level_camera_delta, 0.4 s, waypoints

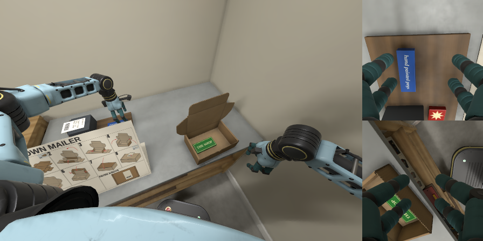R 294 482 177, 4 98 17, -19 17 -97, 31, tips 18 -24 131, 19 24 131, -19 24 131, -19 -24 131. L -342 530 453, 1 100 0, 33 0 -94, 72, tips 18 45 131, 19 -44 131, -19 -44 131, -19 44 131. Base. Camera 1434, 0 79 62, 100 0 0

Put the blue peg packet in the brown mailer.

R500500500500500500499t500500500i500501499m500500500r500500501 L431513517500500501501t500501500i500500500m500499500r500500500 B500500500
